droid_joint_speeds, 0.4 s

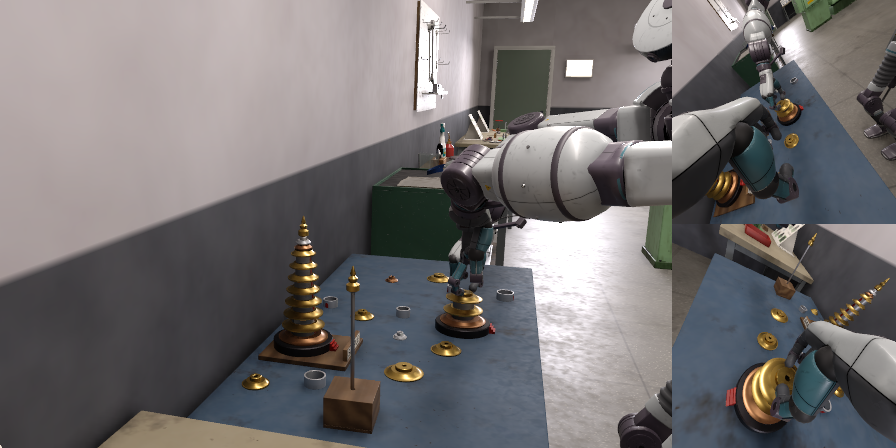R joints 106 48 -112 124 48 -36 35, 542 -26 96, 1 3 -100, 50 86 3, 20, tips 25 29 135, 25 84 136, 9 56 78. L joints 110 83 -96 122 117 -58 -56, 506 310 243, 0 -3 -100, -11 99 -3, 30, tips 24 -23 134, 24 -93 136, 9 -55 93. Torso joints 481. Base. Camera 452 1531 603, 26 -94 -21, -96 -27 1

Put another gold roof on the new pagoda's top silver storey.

[-0.02, -0.01, 0.00, -0.02, -0.02, 0.01, 0.00, 0.95, 0.000, 0.000, 0.000, 0.000, 0.000, 0.000, 0.000, 0.000, 0.000, 0.00, 0.00, 0.00, 0.00, 0.00, 0.00, 0.00, 0.74, 0.000, 0.000, 0.000, 0.000, 0.000, 0.000, 0.000, 0.000, 0.000, 0.000, 0.000, 0.000, 0.000]
